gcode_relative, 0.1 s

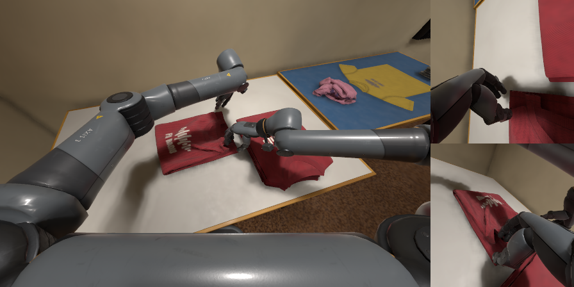R 451 -76 55, -6 22 -97, 61 78 14, 35, tips 17 21 123, 26 72 125, 6 72 124, -15 72 121. L 669 -24 77, -14 44 -89, -82 45 35, 35, tips 17 -21 124, 26 -72 125, 6 -72 125, -15 -73 121. Base. Head 0 55. Camera 123 -1 534, 57 0 -82, 0 -100 0

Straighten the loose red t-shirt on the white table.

T1 G91 G1 X2.1 Y-7.0 Z4.6 A-1.3 B-0.7 C-0.2 S35.2
T2 G91 G1 X-1.1 Y3.3 Z13.2 A-2.7 B-0.8 C0.5 S35.1
